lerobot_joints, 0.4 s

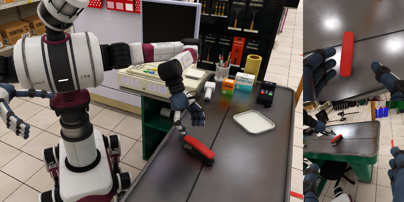R joints 157 67 48 143 -62 -19 97, 414 -77 314, 34 83 -44, 87 -45 -18, 126, tips 0 -75 145, 23 74 147, 0 74 147, -23 74 147. L joints 124 97 70 142 -116 -87 161, 423 439 135, 45 23 -86, 45 -89 0, 64, tips 0 42 145, 23 -40 146, 0 -40 146, -23 -40 146. Torso joints 186. Camera 1092 68 742, -80 25 -55, 30 95 0
{"right_j1.pos": 157.2, "right_j2.pos": 67.0, "right_j3.pos": 47.9, "right_j4.pos": 142.7, "right_j5.pos": -61.7, "right_j6.pos": -19.1, "right_j7.pos": 96.5, "right_grip.pos": 100, "right_thumb_x.pos": 0.0, "right_thumb_y.pos": -75.3, "right_thumb_z.pos": 145.1, "right_index_x.pos": 23.0, "right_index_y.pos": 73.6, "right_index_z.pos": 146.7, "right_middle_x.pos": 0.0, "right_middle_y.pos": 73.6, "right_middle_z.pos": 146.7, "right_ring_x.pos": -23.0, "right_ring_y.pos": 73.6, "right_ring_z.pos": 146.7, "left_j1.pos": 123.5, "left_j2.pos": 97.5, "left_j3.pos": 70.2, "left_j4.pos": 141.6, "left_j5.pos": -116.1, "left_j6.pos": -86.6, "left_j7.pos": 161.0, "left_grip.pos": 51, "left_thumb_x.pos": 0.0, "left_thumb_y.pos": 41.7, "left_thumb_z.pos": 144.9, "left_index_x.pos": 23.0, "left_index_y.pos": -39.7, "left_index_z.pos": 146.4, "left_middle_x.pos": 0.0, "left_middle_y.pos": -39.7, "left_middle_z.pos": 146.4, "left_ring_x.pos": -23.0, "left_ring_y.pos": -39.7, "left_ring_z.pos": 146.4, "t1.pos": 185.8}

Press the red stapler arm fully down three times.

{"right_j1.pos": 157.2, "right_j2.pos": 67.1, "right_j3.pos": 47.9, "right_j4.pos": 142.7, "right_j5.pos": -61.7, "right_j6.pos": -19.2, "right_j7.pos": 96.5, "right_grip.pos": 100, "right_thumb_x.pos": 0.0, "right_thumb_y.pos": -75.3, "right_thumb_z.pos": 145.1, "right_index_x.pos": 23.0, "right_index_y.pos": 73.6, "right_index_z.pos": 146.8, "right_middle_x.pos": 0.0, "right_middle_y.pos": 73.6, "right_middle_z.pos": 146.8, "right_ring_x.pos": -23.0, "right_ring_y.pos": 73.6, "right_ring_z.pos": 146.8, "left_j1.pos": 119.9, "left_j2.pos": 92.7, "left_j3.pos": 65.2, "left_j4.pos": 141.3, "left_j5.pos": -121.8, "left_j6.pos": -81.9, "left_j7.pos": 167.6, "left_grip.pos": 51, "left_thumb_x.pos": 0.0, "left_thumb_y.pos": 42.1, "left_thumb_z.pos": 145.2, "left_index_x.pos": 23.0, "left_index_y.pos": -39.7, "left_index_z.pos": 146.4, "left_middle_x.pos": 0.0, "left_middle_y.pos": -39.7, "left_middle_z.pos": 146.4, "left_ring_x.pos": -23.0, "left_ring_y.pos": -39.7, "left_ring_z.pos": 146.4, "t1.pos": 185.8}
